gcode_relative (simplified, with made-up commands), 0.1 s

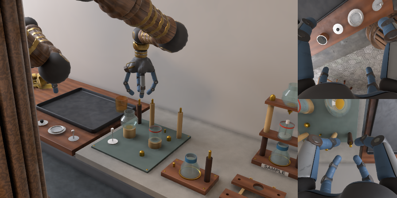R 786 -109 953, -2 0 -100, 87 49 -1, 60, tips 0 -40 179, 40 0 179, 0 39 179, -40 0 178. L 560 332 995, 0 0 -100, 0 -100 0, 195, tips 0 110 179, 110 0 179, 0 -110 179, -110 0 179. Base. Camera -626 -664 1592, 86 31 -41, 35 -94 2

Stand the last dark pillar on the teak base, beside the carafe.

T1 G91 G1 X1.4 Y1.6 Z-7.0 A0.0 B0.0 C0.0 S59.7
